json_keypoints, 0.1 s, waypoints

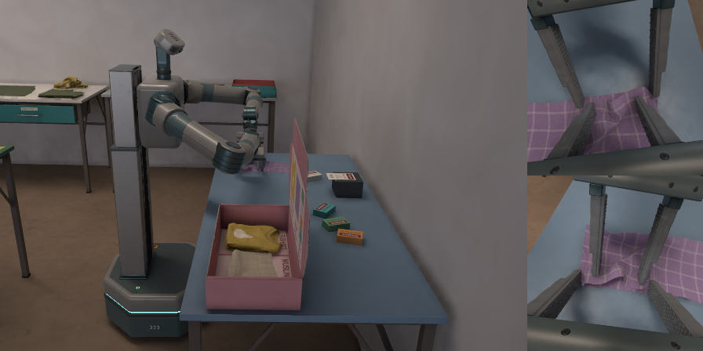R 441 -44 18, -1 67 -74, 100 2 0, 111. L 446 -19 18, 0 -45 -90, -100 -1 0, 66. Base. Camera 405 -2135 752, 5 94 -34, 100 -4 3
{"right": {"points": [442.4, -124.8, 106.7, 375.5, -44.8, 18.1, 506.8, -42.8, 18.1]}, "left": {"points": [445.6, 34.6, 125.0, 403.1, -19.4, 17.7, 488.8, -18.5, 17.5]}, "base": [0.0, 0.0, 0.000]}

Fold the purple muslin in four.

{"right": {"points": [441.6, -135.9, 117.5, 374.8, -56.6, 28.3, 506.1, -54.5, 28.6]}, "left": {"points": [447.7, 41.0, 139.5, 405.4, -12.9, 32.1, 491.3, -11.1, 31.7]}, "base": [0.0, 0.7, 0.000]}
